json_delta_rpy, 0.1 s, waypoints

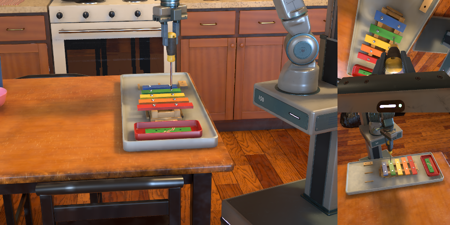R 533 -105 241, 0 2 -100, -98 -18 -1, 31. Camera 1244 1421 630, -39 -85 -36, -91 42 -1

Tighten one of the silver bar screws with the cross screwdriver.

{"arm": {"position": {"x": -1.4, "y": -0.3, "z": -5.1}, "rotation": {"roll": 0.0, "pitch": 0.0, "yaw": -16.4}, "grip": 0.00}}
